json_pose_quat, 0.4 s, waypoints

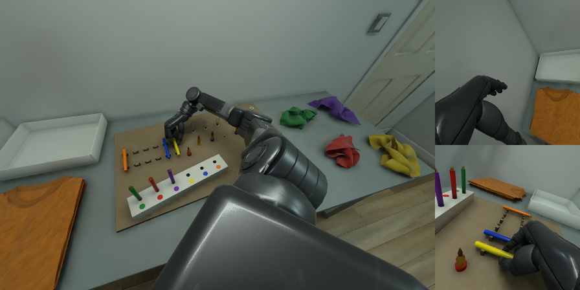R 432 -397 834, -22 41 -89, 59 78 21, 1, tips 15 35 125, 16 59 127, 6 44 74, -10 41 66, -22 39 60. L 524 152 1372, 0 0 -100, -100 0 0, 96, tips 15 12 123, 21 -106 124, 4 -106 125, -13 -107 122, -28 -104 102. Base. Head -61 48. Camera 55 -71 1369, 29 -58 -76, -87 -49 4
{"right": {"position": [0.432, -0.397, 0.834], "rotation": [0.168, -0.289, -0.927, -0.167], "gripper": 0.001, "thumb": [0.015, 0.035, 0.125], "index": [0.016, 0.059, 0.127], "middle": [0.006, 0.044, 0.074], "ring": [-0.010, 0.041, 0.066], "little": [-0.022, 0.039, 0.060]}, "left": {"position": [0.524, 0.152, 1.372], "rotation": [0.001, 0.707, -0.707, -0.001], "gripper": 0.096, "thumb": [0.015, 0.012, 0.123], "index": [0.021, -0.106, 0.124], "middle": [0.004, -0.106, 0.125], "ring": [-0.013, -0.107, 0.122], "little": [-0.028, -0.104, 0.102]}, "base": [0.000, 0.000, 0.000], "head": [-1.056, 0.833]}

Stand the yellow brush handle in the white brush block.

{"right": {"position": [0.431, -0.397, 0.845], "rotation": [0.168, -0.287, -0.928, -0.166], "gripper": 0.000, "thumb": [0.017, 0.054, 0.118], "index": [0.020, 0.035, 0.118], "middle": [0.006, 0.044, 0.069], "ring": [-0.010, 0.041, 0.061], "little": [-0.021, 0.040, 0.056]}, "head": [-1.053, 0.831]}
